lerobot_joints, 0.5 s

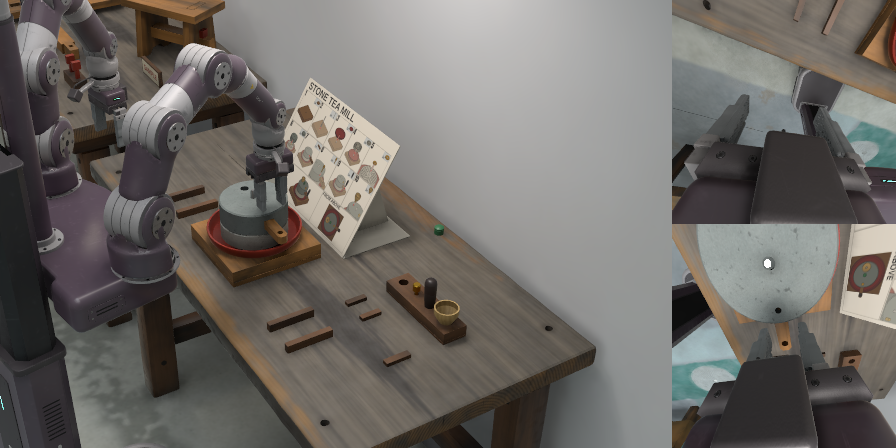R joints -19 25 33 81 1 41 -64, 462 -44 181, 1 1 -100, 99 -14 1, 40. L joints 35 1 26 117 0 37 -35, 299 361 243, 0 0 -100, 0 -100 0, 94. Torso joints 757. Base. Camera -691 -1602 1395, 55 63 -55, 76 -65 0
{"right_j1.pos": -18.9, "right_j2.pos": 24.5, "right_j3.pos": 32.7, "right_j4.pos": 80.9, "right_j5.pos": 0.9, "right_j6.pos": 41.1, "right_j7.pos": -63.7, "right_grip.pos": 42, "left_j1.pos": 34.9, "left_j2.pos": 0.8, "left_j3.pos": 26.2, "left_j4.pos": 116.5, "left_j5.pos": -0.1, "left_j6.pos": 36.5, "left_j7.pos": -35.0, "left_grip.pos": 100, "t1.pos": 757.5, "forward.pos": 0.0, "left.pos": 0.0, "turn_left.pos": 0.0}

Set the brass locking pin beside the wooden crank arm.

{"right_j1.pos": -19.2, "right_j2.pos": 24.6, "right_j3.pos": 32.6, "right_j4.pos": 80.9, "right_j5.pos": 0.7, "right_j6.pos": 41.2, "right_j7.pos": -63.2, "right_grip.pos": 42, "left_j1.pos": 35.3, "left_j2.pos": 1.0, "left_j3.pos": 26.2, "left_j4.pos": 116.3, "left_j5.pos": 0.0, "left_j6.pos": 36.5, "left_j7.pos": -35.5, "left_grip.pos": 100, "t1.pos": 757.5, "forward.pos": 45.5, "left.pos": -68.7, "turn_left.pos": 11.9}
